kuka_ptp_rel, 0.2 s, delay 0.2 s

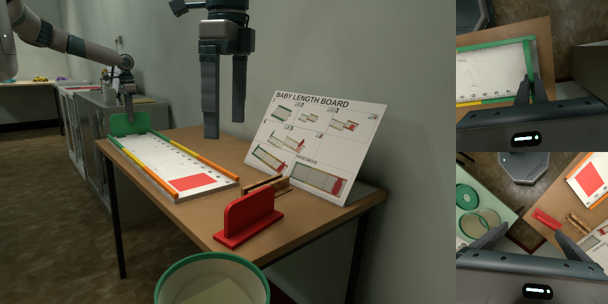R joints 89 59 -91 131 -92 89 -59, 457 -277 269, 0 -1 -100, 76 65 -1, 128. L joints 38 80 -56 82 85 -71 6, 469 686 99, 0 -1 -100, -9 100 -1, 12. Torso joints 826. Base. Camera 204 -731 383, 47 83 -31, 87 -49 1

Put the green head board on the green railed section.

R: PTP_REL {A1 -0.04, A2 0.02, A3 -0.02, A4 0.01, A5 -0.06, A6 -0.04, A7 -0.01}
L: PTP_REL {A1 0.48, A2 -0.13, A3 -1.20, A4 -0.29, A5 0.13, A6 0.73, A7 -0.06}
L: GRIP(0.3)
